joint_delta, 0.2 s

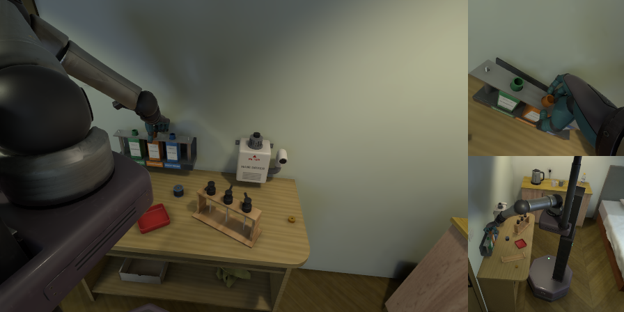R joints -61 77 -50 101 -37 -39 88, 559 232 178, 4 13 -99, 96 27 7, 25, tips 16 20 107, 17 74 108, 6 45 63, -10 43 56, -22 42 51. Torso joints 790. Base. Camera -127 -327 676, 79 25 -55, 35 -93 8

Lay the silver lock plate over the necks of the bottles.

R501500501499498501501485t499500500i500499500m500499500r500500500l500500500
